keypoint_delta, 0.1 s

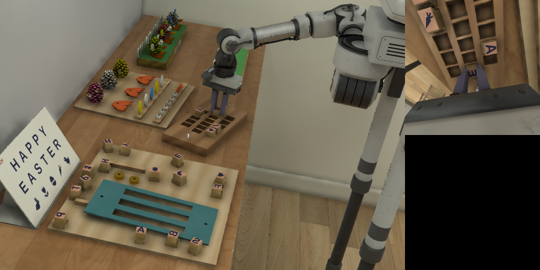R 154 815 1671, 0 100 0, -89 0 45, 20. Base. Camera 1661, 6 48 88, 99 -13 0

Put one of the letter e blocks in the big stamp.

R500501500509500495491500504 B500500500
